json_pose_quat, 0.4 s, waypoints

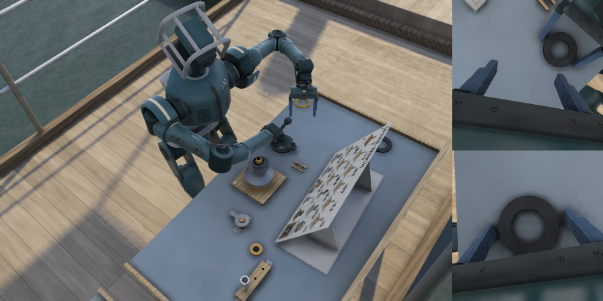R 314 211 16, -15 48 -87, 95 30 0, 110. L 318 333 122, 34 -35 -87, -73 -68 -1, 92. Base. Camera 1083 -711 1458, -50 39 -78, 67 74 -7
{"right": {"position": [0.314, 0.211, 0.016], "rotation": [0.208, -0.572, -0.778, -0.154], "gripper": 0.110}, "left": {"position": [0.318, 0.333, 0.122], "rotation": [0.095, 0.887, -0.386, 0.234], "gripper": 0.092}, "base": [0.000, 0.000, 0.000]}

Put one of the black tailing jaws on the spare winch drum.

{"right": {"position": [0.315, 0.211, 0.016], "gripper": 0.086}}
